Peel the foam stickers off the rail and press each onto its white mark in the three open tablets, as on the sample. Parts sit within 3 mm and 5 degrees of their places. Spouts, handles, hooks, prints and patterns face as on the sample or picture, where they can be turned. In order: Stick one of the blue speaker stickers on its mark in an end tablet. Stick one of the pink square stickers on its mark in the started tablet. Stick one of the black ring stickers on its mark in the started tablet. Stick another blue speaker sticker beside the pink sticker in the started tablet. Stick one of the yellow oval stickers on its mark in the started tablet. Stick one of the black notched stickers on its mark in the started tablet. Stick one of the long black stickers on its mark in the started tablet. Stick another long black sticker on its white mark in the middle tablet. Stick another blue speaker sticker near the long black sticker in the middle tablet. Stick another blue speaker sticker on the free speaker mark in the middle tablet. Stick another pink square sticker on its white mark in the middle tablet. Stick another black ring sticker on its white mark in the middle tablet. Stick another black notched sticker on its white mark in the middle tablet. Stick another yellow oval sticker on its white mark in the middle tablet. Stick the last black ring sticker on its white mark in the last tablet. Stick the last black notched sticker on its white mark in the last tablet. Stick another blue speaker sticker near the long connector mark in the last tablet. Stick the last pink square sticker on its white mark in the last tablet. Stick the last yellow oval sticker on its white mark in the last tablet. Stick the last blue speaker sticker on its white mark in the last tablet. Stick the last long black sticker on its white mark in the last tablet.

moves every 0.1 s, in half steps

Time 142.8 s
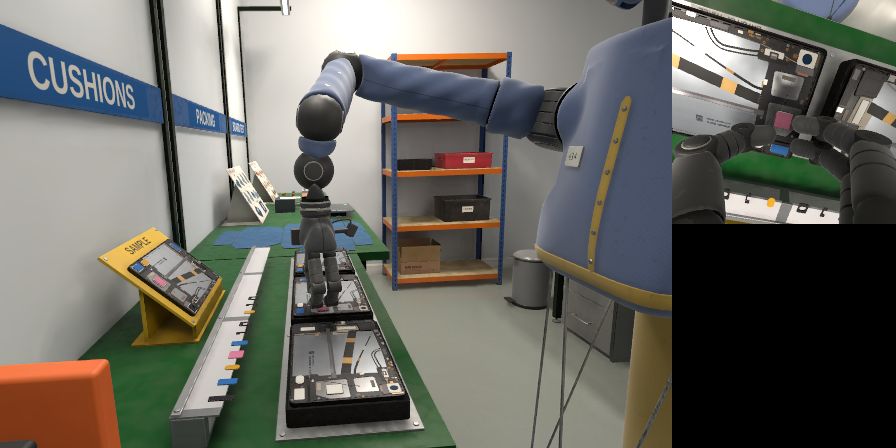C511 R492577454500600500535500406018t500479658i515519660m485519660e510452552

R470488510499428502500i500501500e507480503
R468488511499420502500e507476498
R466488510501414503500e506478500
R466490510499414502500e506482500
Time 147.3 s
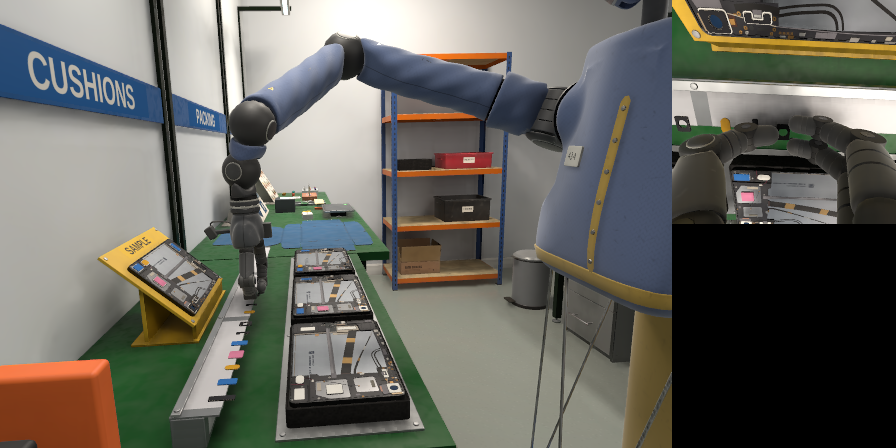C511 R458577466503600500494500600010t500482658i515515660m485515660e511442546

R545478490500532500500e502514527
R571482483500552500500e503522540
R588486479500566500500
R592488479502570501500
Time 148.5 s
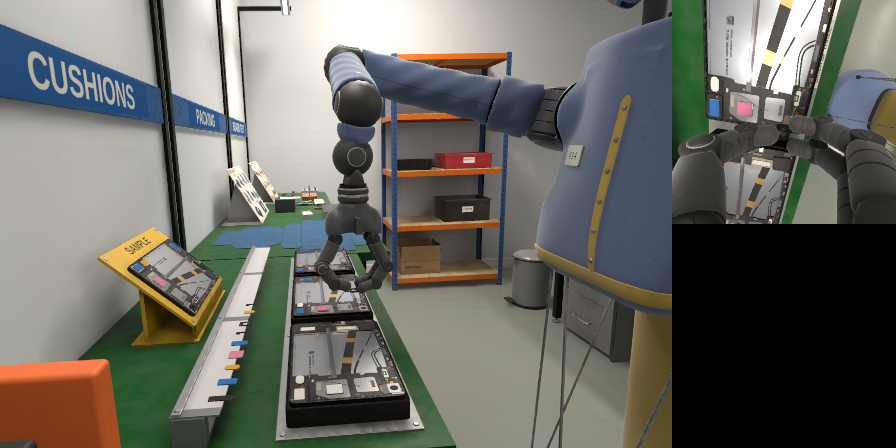C511 R512572454499600500598501517010t500482658i515515660m485515660e512448555

R534498490501526498500
R517498496501512498500
hold
hold
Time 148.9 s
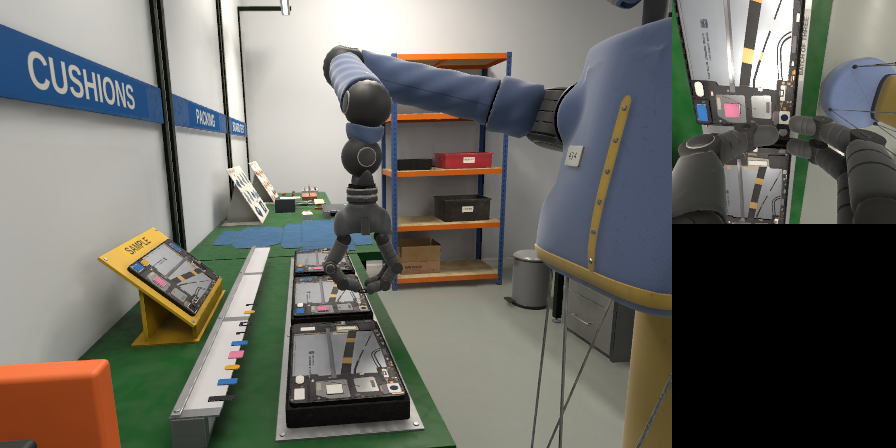C511 R515572453499600500600501509010t500482658i515515660m485515660e511449554

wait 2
R501498498
hold
R501498496
hold
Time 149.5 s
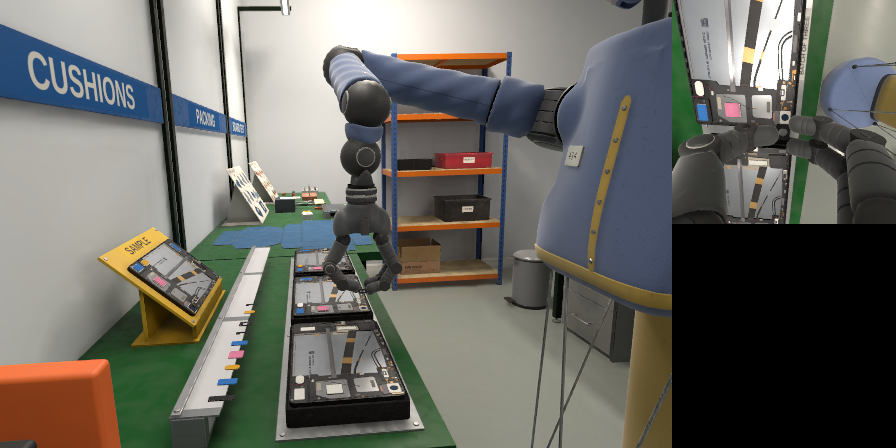C511 R515572453500600500600500509010t500482658i515515660m485515660e511449554

hold
hold
R502510501
R502524505
R504530506
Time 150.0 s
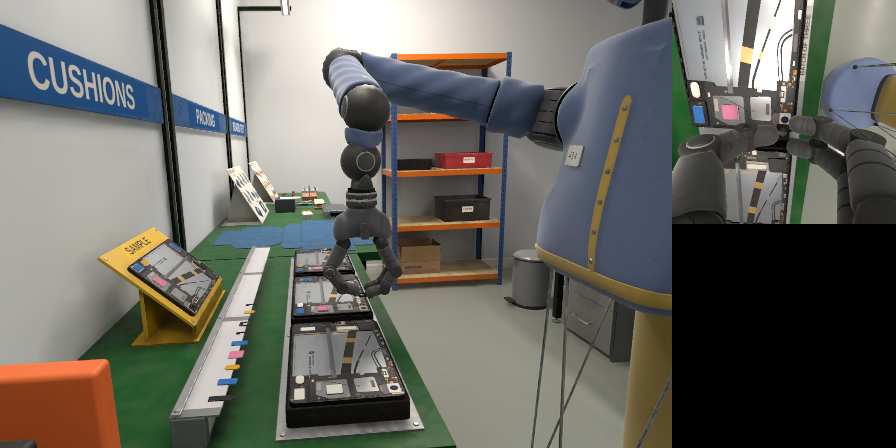C511 R515575454500600500600500509010t500482658i515515660m485515660e511451554

R504528506
R503522503
R504516501
R503510499
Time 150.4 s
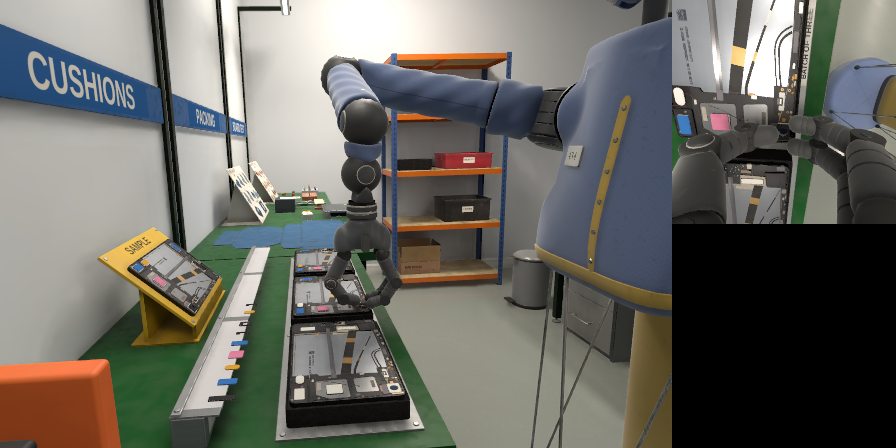C511 R515581455500600500600500509010t500482658i515515660m485515660e510455554

R503506499
hold
hold
hold
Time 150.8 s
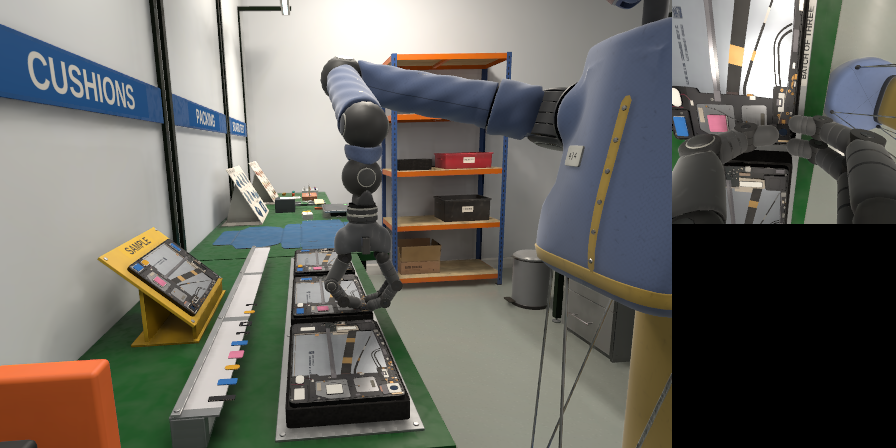C511 R515581455500600500600500509010t500482658i515515660m485514660e509456554

Rt500501500m500499500
Rt500499500i500501500m500501500
Rt500497500i500503500m500502500
Rt500496500i500504500m500504500
Rt500496500i500504500m500504500
Rm500504500
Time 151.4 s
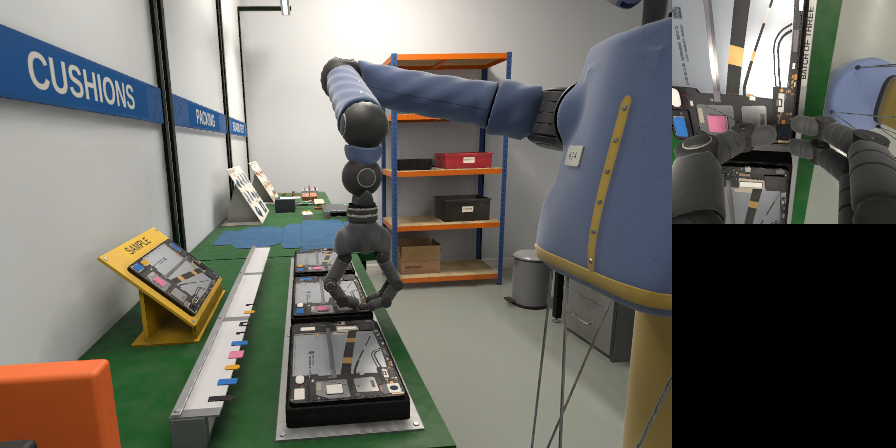C511 R515582455500600500600500509016t500479658i515518660m485517660e509456554

hold
Rt500498501i500502501m500502501
hold
R501496498i500501500m500500501
R501492498i500499500m500499500
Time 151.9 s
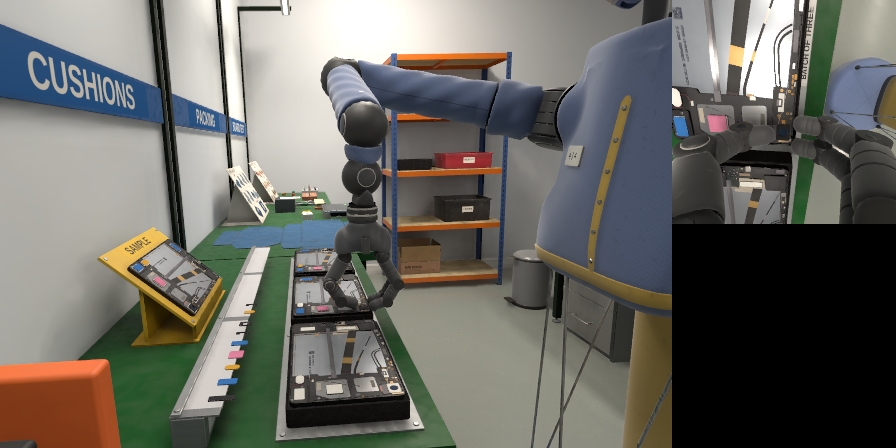C511 R515581455500600500600500509021t500477659i515520660m485520661e509456554

R501490498i500499500
R503492499t500502500i500500499m500501500
Ri500501500m500501500
hold
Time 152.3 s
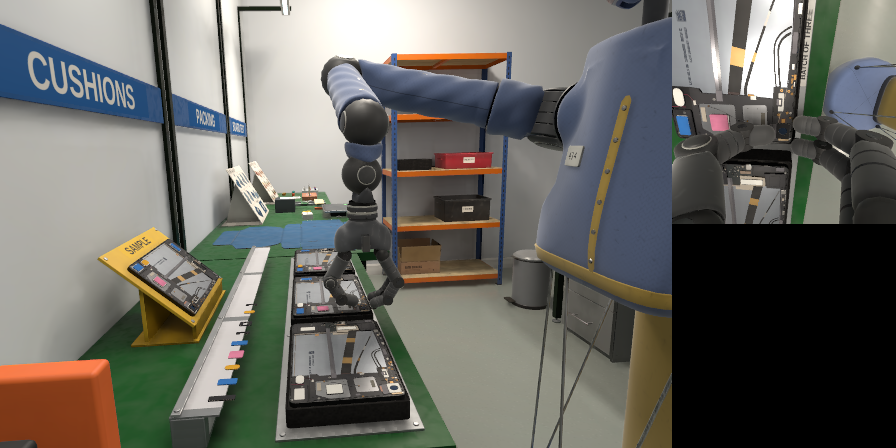C511 R515580455500600500600500509019t500478659i515520660m485520661e510455555

hold
Rt500505500i500495500m500494499
hold
Rt500504500i500495500m500495500
Rt500503500i500495500m500495500
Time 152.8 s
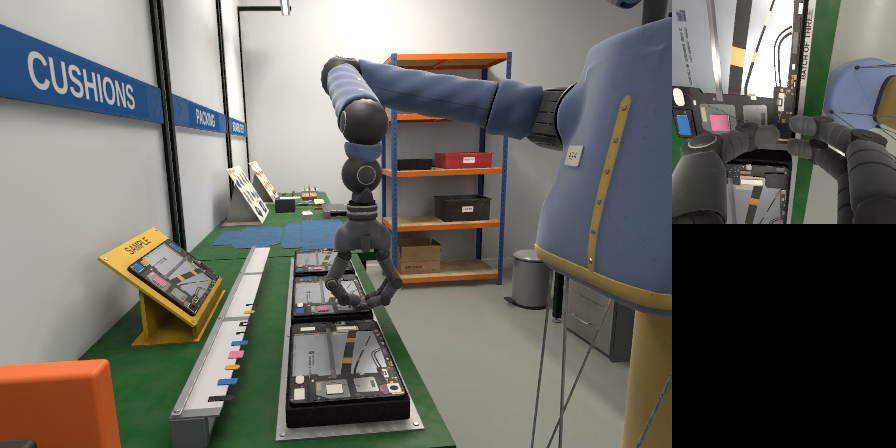C511 R515580455500600500600500509009t500483659i515515660m485514660e510455555

Rt500503500i500495500m500495500
Rt500504500i500495500m500495500
Rt500504500i500495500m500495500
Rt500504500i500496500m500496500
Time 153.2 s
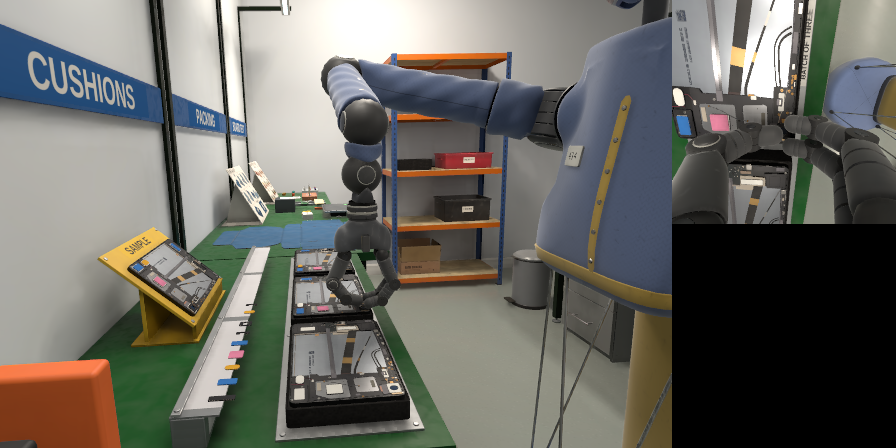C511 R515580455500600500600500509000t500488659i515509660m485508660e510455555

Rt500504500i500497500
Rt500501499i500499500
Rt500501498i500498499m500498499
R501500498t500501499
R501504498e500502500
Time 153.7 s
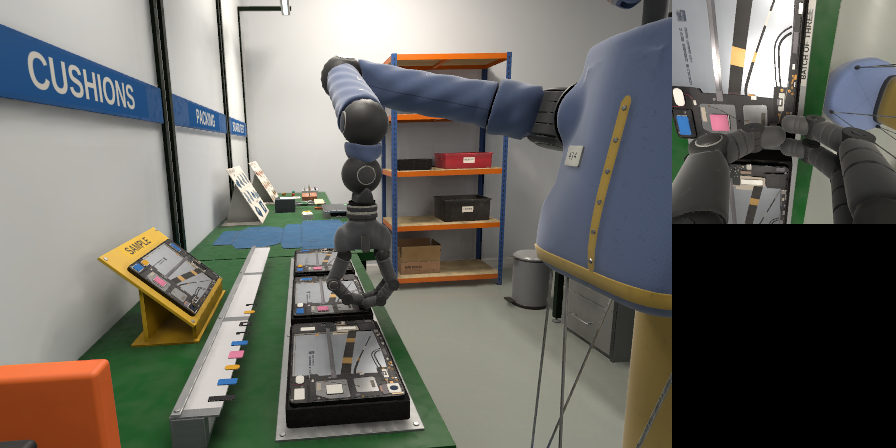C511 R515580455500600500600500509000t500490658i515506659m485506659e510455554

R503508499
R503512499
R503518499
R503522499
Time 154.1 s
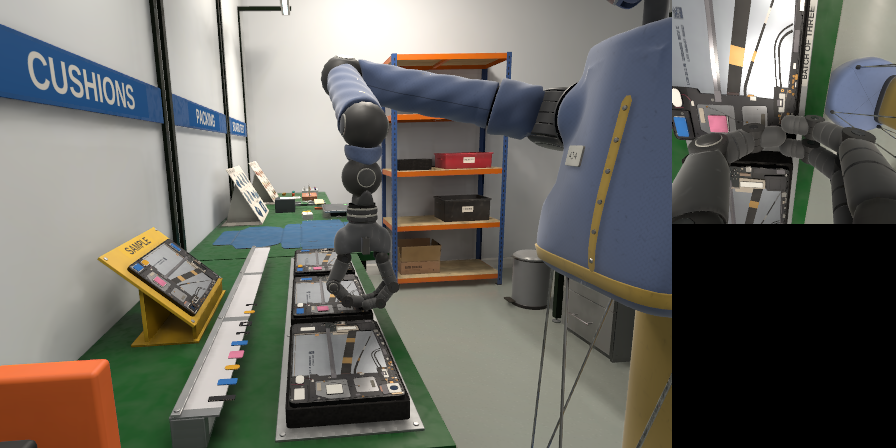C511 R515582455499600500600501509000t500491657i515506658m485506658e509455554

hold
hold
R504502500
R503484499501498498500t500498502i500502501m500502502
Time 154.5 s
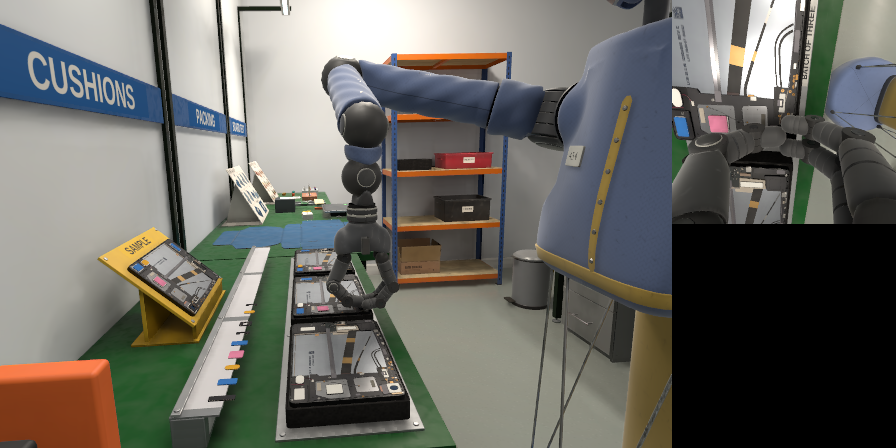C511 R515581455500600500600500509000t500491657i515506659m485506659e510456554

R490474498501490498500t500495502i500506501m500506502
R472470500500476500500t500493501i500508501m500509501
R448476501500456500500i500507501e508478507
R425482500500440500500e506476500
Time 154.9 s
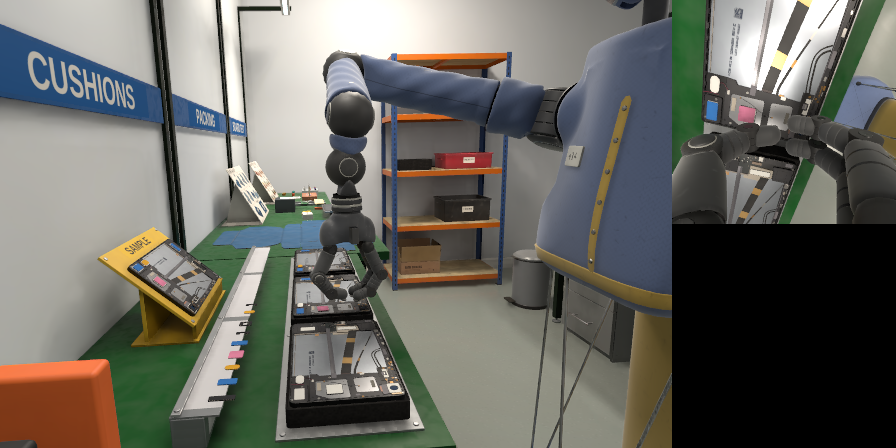C511 R506576455501600500594499534008t500484658i515514660m485514660e511451555

R414486500500432500500e507468494
R411490501499428502500e505470487
R411490501499428502500e501480486
R411492501497428501500e499486480
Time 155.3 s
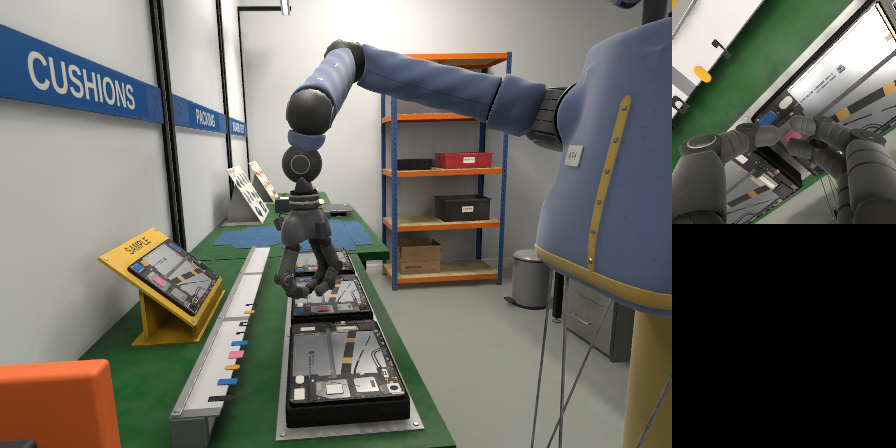C511 R485574455502600499562499578009t500484658i515515660m485515660e512445552

R411494503498428499500
R411496501500426500500
R409496501499426502500
R416498501499432502500
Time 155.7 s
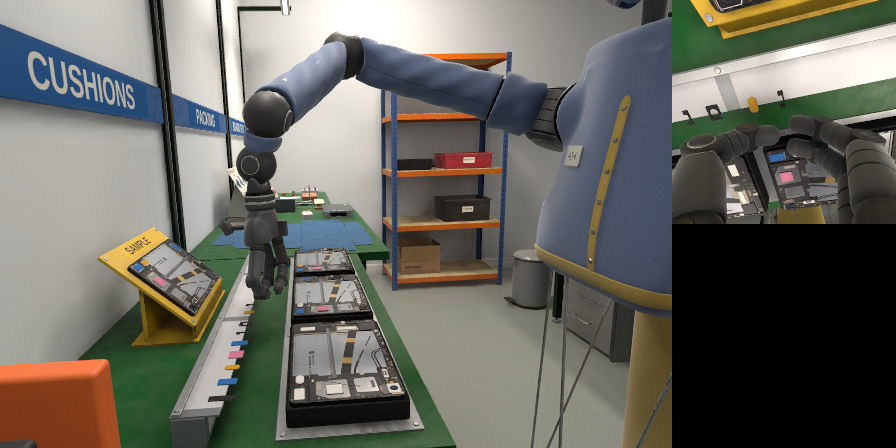C511 R465574456504600500511500599009t500484658i515515660m485515660e511442544

R440498500499450502500
R468498500501470503500
R489498500501486503500
hold
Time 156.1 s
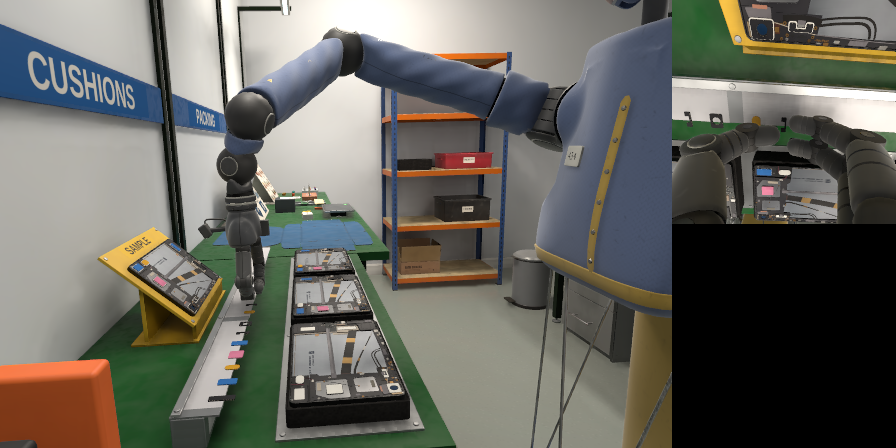C511 R458574457503600501490500600009t500484658i515515660m485515660e510441539

hold
hold
R501508496
R501518496
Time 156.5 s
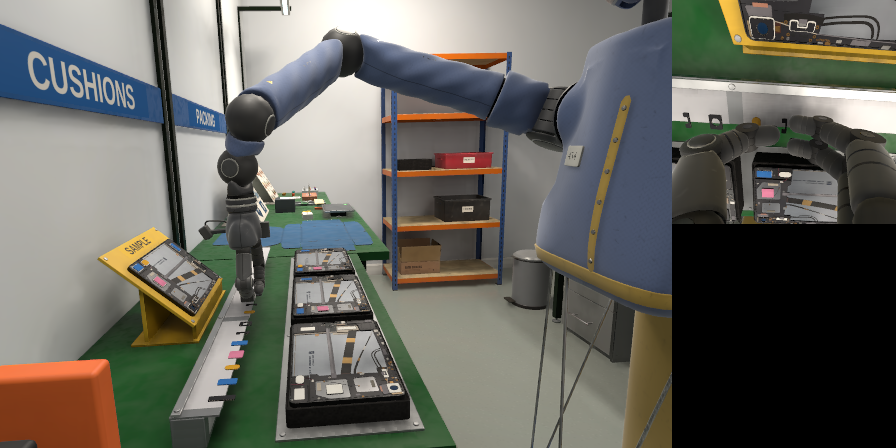C511 R458576456503600501491500600009t500484658i515515660m485515660e510441539

R503518497500502500500e494514493
R503514497
R503510497
R503506499
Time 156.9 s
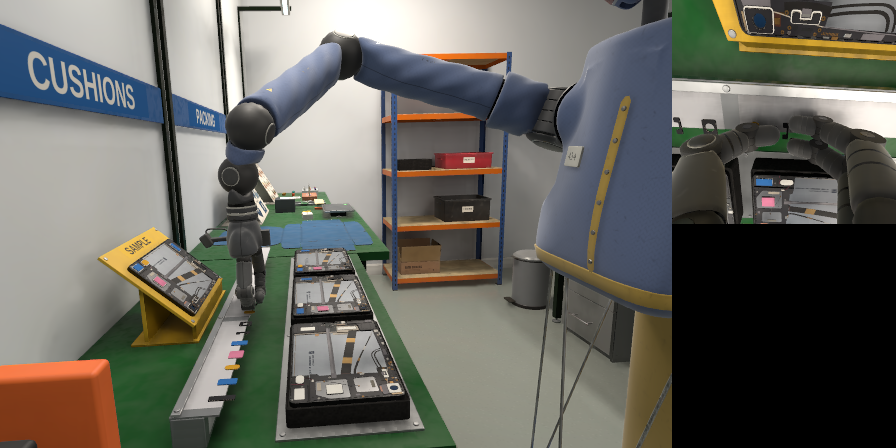C511 R458579456503600500492500600009t500484658i515515660m485515660e509443538

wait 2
Rt500506500i500496500m500495500
hold
Ri500496501m500495500
Rt500504501i500501501m500500499
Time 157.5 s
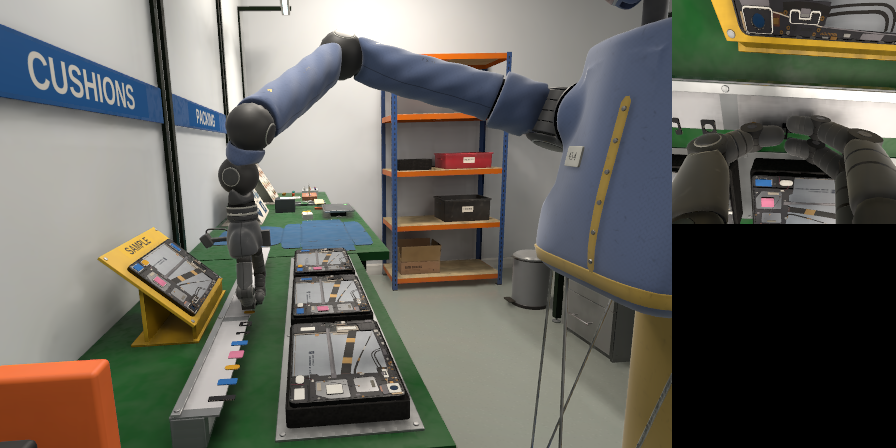C511 R458579456503600500492500600001t500489658i515512659m485512661e509443538

Rt500499500i500501500m500499499
Rt500500499i500499500m500498499
R503498499m500497499
R503488499m500497499
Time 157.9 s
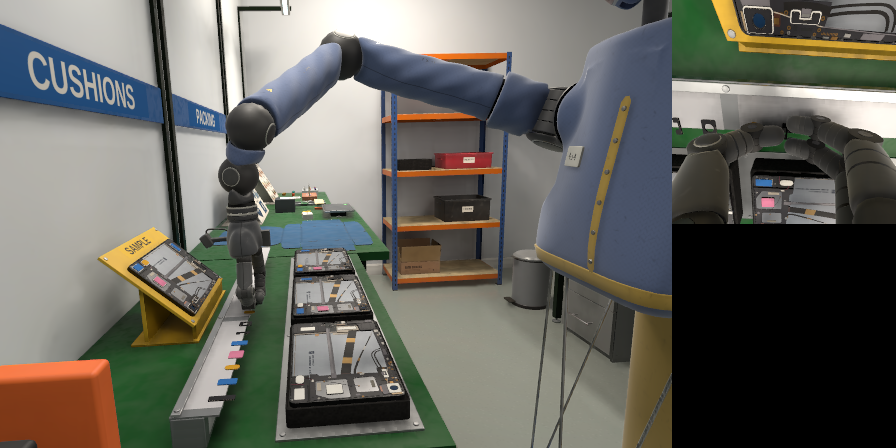C511 R458579456503600500492500600001t500489658i515512660m485511660e509443538

R509480499500506500500
R522476500500516500500t500501499
R546478503499534502500
R572480507499558502500
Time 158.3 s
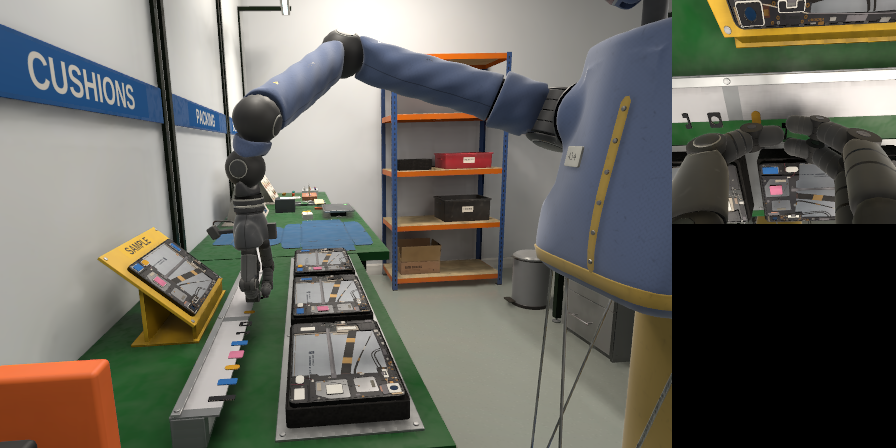C511 R463575456502600500506500600001t500488658i515511660m485511660e511442543

R589486509500572500500
R593490509500574500500
R592492506501574498500
R590494506501574498500
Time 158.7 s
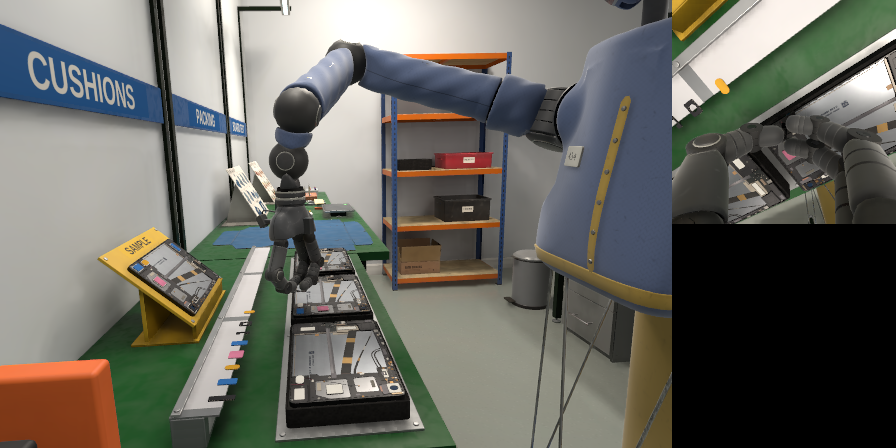C511 R483573459501600498558501581001t500488658i515511660m485511660e513445555

R590496506503574499500
R591496508503572499500
R590496508501572498500
R586496506501570498500e503508519
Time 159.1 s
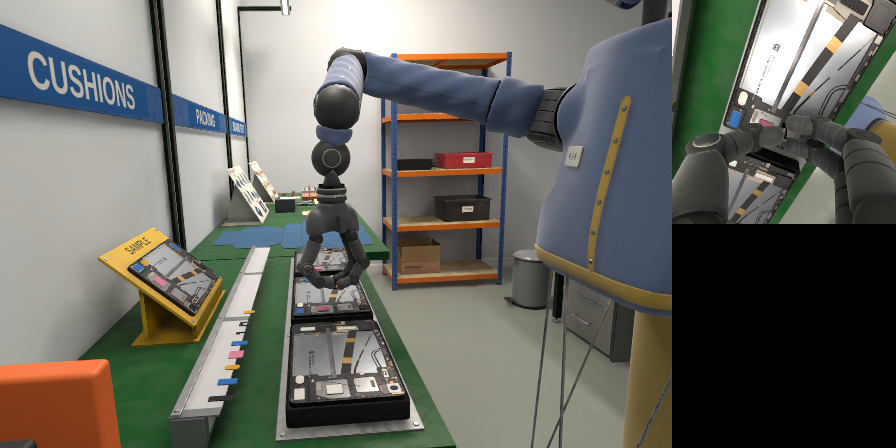C511 R502572461499600499593501538001t500488658i515511660m485511660e514449562

R567496505501554498500
R542498502503534499500
R522500500501518498500
R508498497501506498500
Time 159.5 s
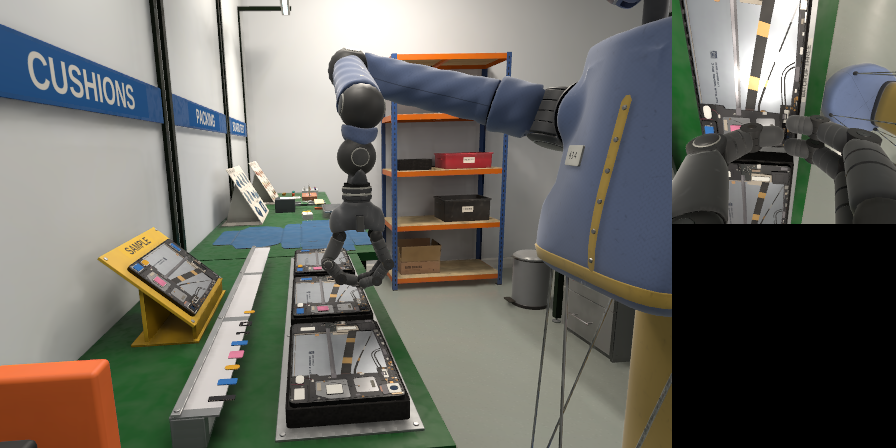C511 R513572462499600500600501509001t500488658i515511660m485511660e515449563

hold
hold
R501510503501498498500
R502524505
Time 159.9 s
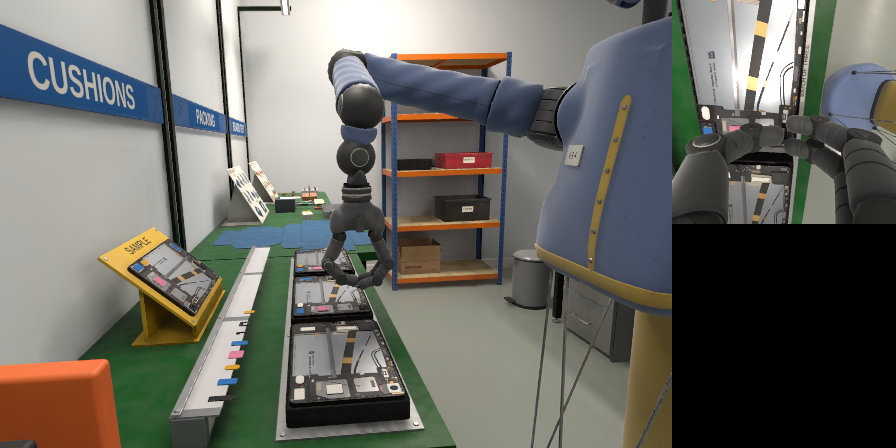C511 R513573462500600500600500509001t500488658i515511660m485511660e514450563

R502530505
R502528505
R501522503
R502516501
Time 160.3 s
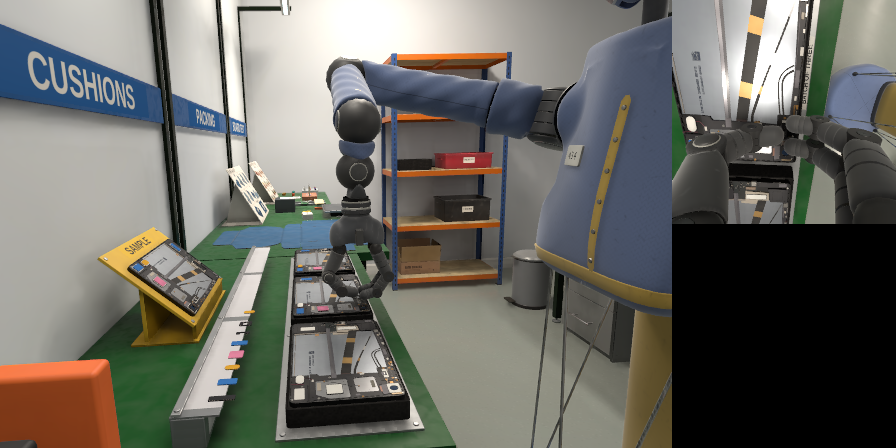C511 R513580464501600500600499509001t500488658i515511660m485511660e513454563

R502510501
R503506499
hold
hold
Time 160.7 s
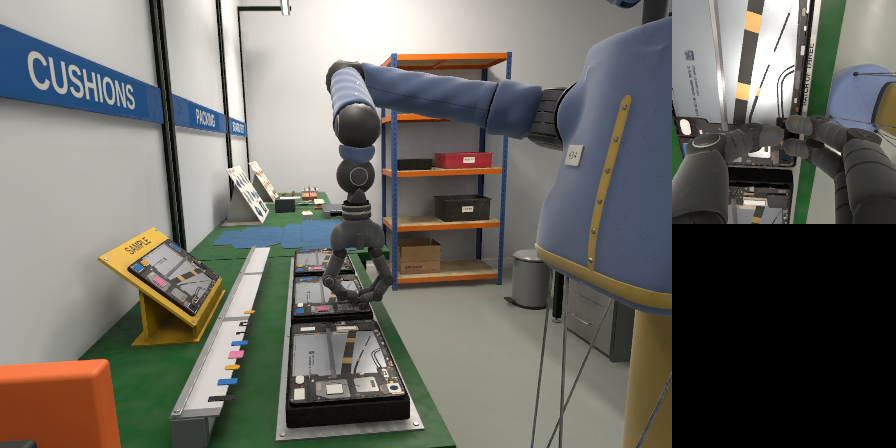C511 R513581464500600500600500509001t500488658i515511660m485511660e513456563

Rt500501500m500499500
hold
Rt500499500i500501500m500501500
Rt500498500i500503500m500502500
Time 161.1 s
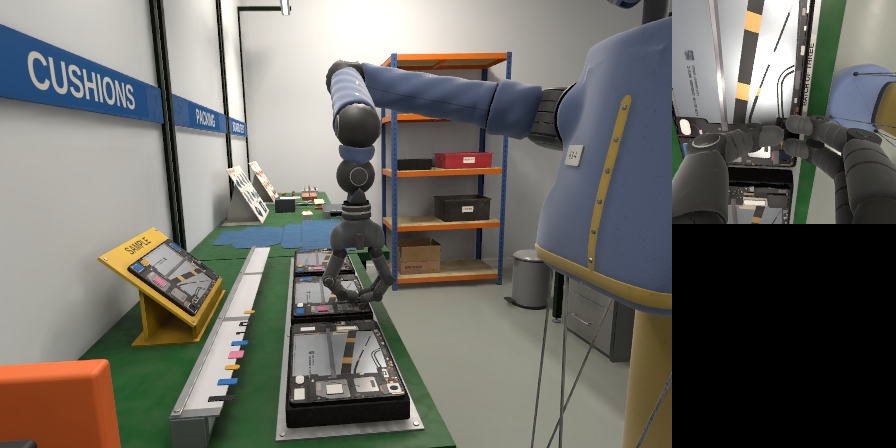C511 R513582464501600500600499509001t500488658i515511660m485511659e513456563

Rt500497500m500503500
hold
Rt500497501i500502501m500503501
Ri500503501m500503501
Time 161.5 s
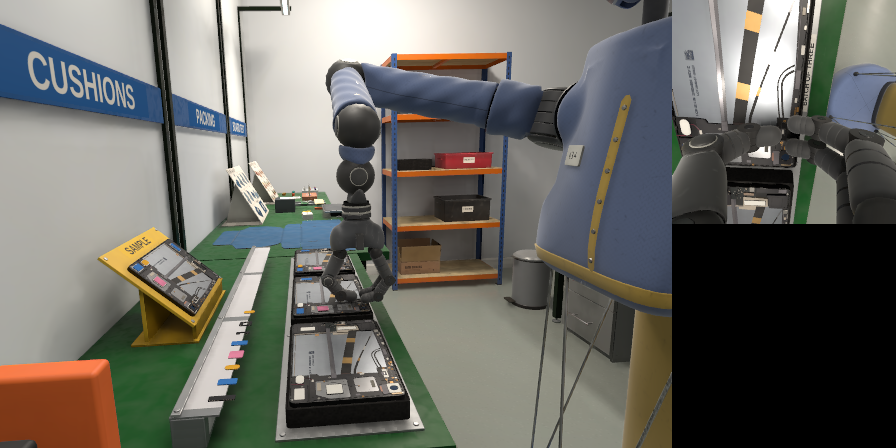C511 R513582464500600500600500509006t500485658i515514659m485513659e513456563

hold
Rt500498501m500503501
R501498498i500502501
R501494498
R503490499m500501501
R503490499
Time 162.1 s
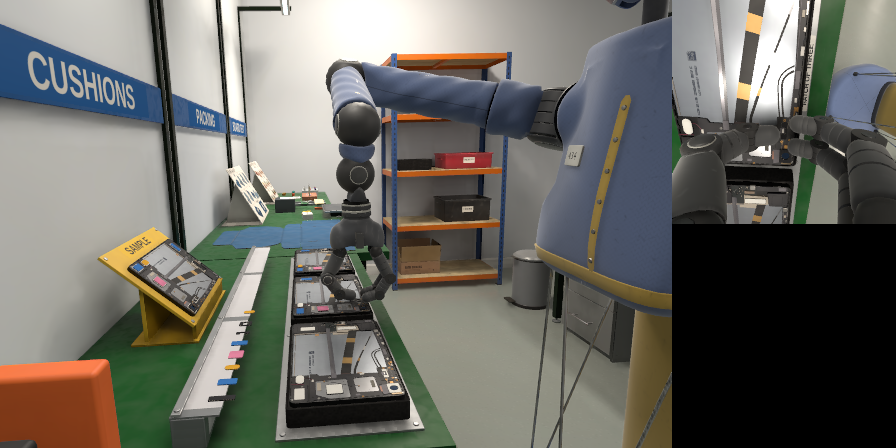C511 R513581464500600500600500509010t500483658i515516660m485516660e513455563

Ri500499500m500499500e503494503
hold
hold
Rt500504500i500496500m500496500
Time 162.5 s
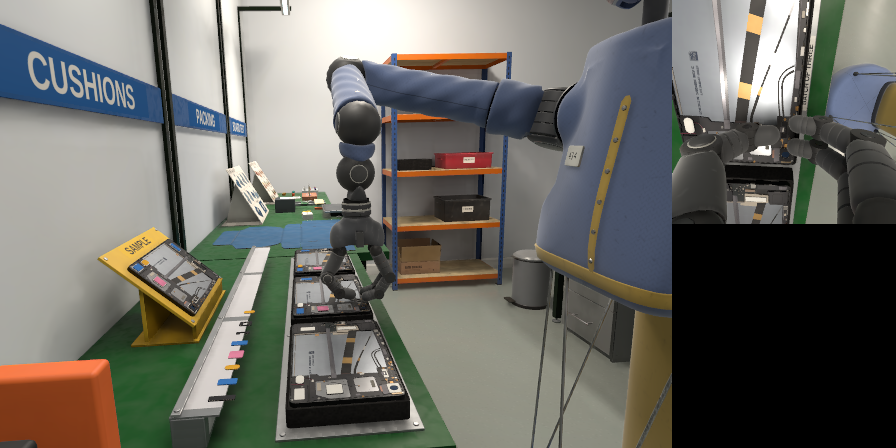C511 R513580464500600500600500509009t500483658i515515660m485515660e513454563

Rt500505500i500495500m500495500
Ri500495500m500495500
Rt500504500i500495500m500495500
Rt500504500i500496500m500496500
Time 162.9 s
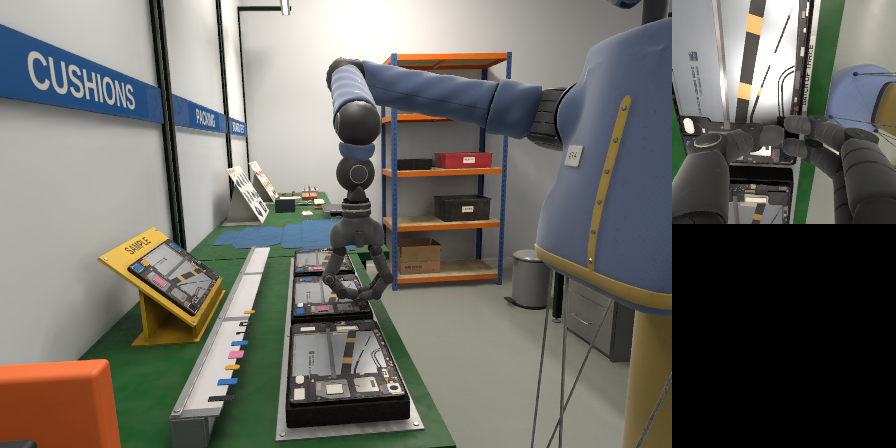C511 R513580464500600500600500509000t500489659i515509660m485509660e513454563

Rt500499500i500499500m500499500
Rt500501499i500498499m500498499
R503500499
R503502499
R501506498
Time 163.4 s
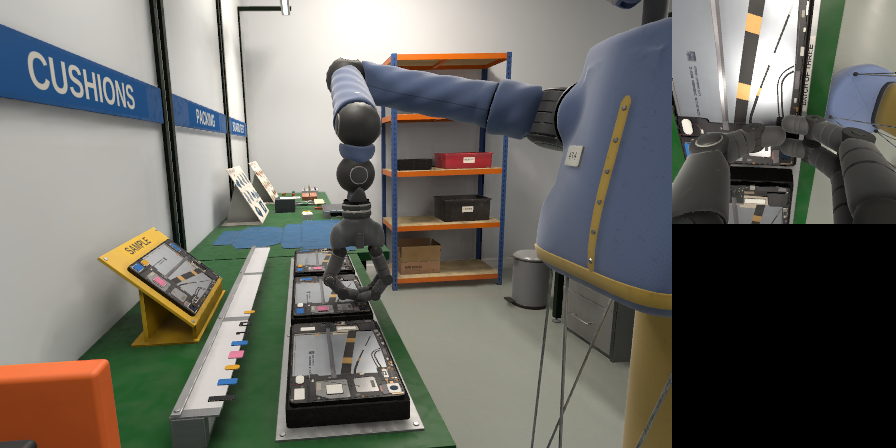C511 R513581464500600500600500509000t500490658i515506660m485506660e513455563

R501510498
R503516499
R503522499
R501522498
